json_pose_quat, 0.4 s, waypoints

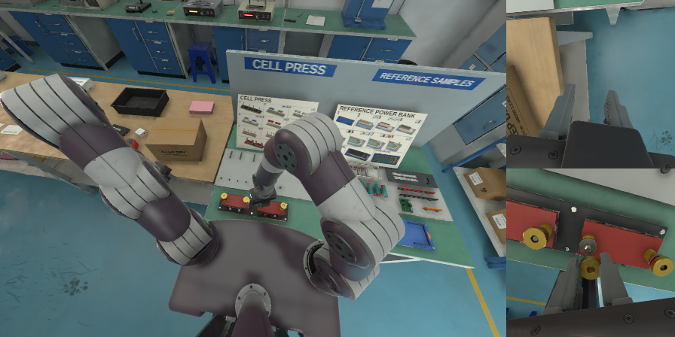R 272 18 935, 1 0 -100, 41 -91 1, 25. L 269 410 990, 15 -10 -98, -96 23 -17, 39. Base. Camera 9 13 1639, 52 9 -85, 16 -99 0
{"right": {"position": [0.272, 0.018, 0.935], "rotation": [0.002, 0.978, 0.207, 0.002], "gripper": 0.025}, "left": {"position": [0.269, 0.410, 0.990], "rotation": [0.029, -0.613, 0.785, -0.086], "gripper": 0.039}, "base": [0.000, 0.000, 0.000]}

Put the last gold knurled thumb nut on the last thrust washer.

{"right": {"position": [0.278, 0.022, 0.933], "rotation": [-0.002, 0.978, 0.207, -0.003], "gripper": 0.018}}
